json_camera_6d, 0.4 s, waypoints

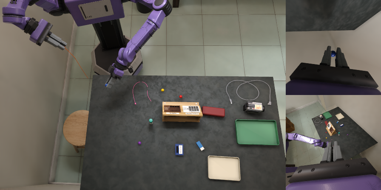R -347 -214 1003, 77 47 44, -38 88 -28, 8. L -201 -59 1363, -52 79 33, 34 54 -77, 18. Base. Camera 1447, -6 -32 -95
{"right": {"position": [-0.347, -0.214, 1.003], "rotation": [0.515, -0.050, -0.856, -0.378, 0.883, -0.279], "gripper": 0.008}, "left": {"position": [-0.201, -0.059, 1.363], "rotation": [0.784, 0.289, 0.549, 0.338, 0.543, -0.769], "gripper": 0.018}, "base": [0.000, 0.000, 0.000]}

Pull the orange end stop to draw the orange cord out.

{"right": {"position": [-0.345, -0.214, 1.003], "rotation": [0.515, -0.049, -0.856, -0.378, 0.883, -0.279], "gripper": 0.005}, "left": {"position": [-0.201, -0.059, 1.362], "rotation": [0.783, 0.287, 0.551, 0.342, 0.540, -0.769], "gripper": 0.011}, "base": [0.010, 0.000, 0.097]}
